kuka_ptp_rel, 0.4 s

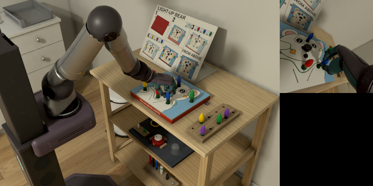R joints 63 40 55 132 44 -46 -57, 481 -135 80, 17 -16 -97, 88 -41 22, 12, tips 16 32 124, 24 59 125, 7 58 125, -10 43 56, -22 42 51. Torso joints 620. Base. Camera -244 -885 876, 48 64 -60, 77 -63 -5

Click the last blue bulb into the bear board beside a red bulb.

PTP_REL {A1 -0.75, A2 2.12, A3 -1.05, A4 -0.07, A5 -1.98, A6 -1.54, A7 0.85}
GRIP(0.0)
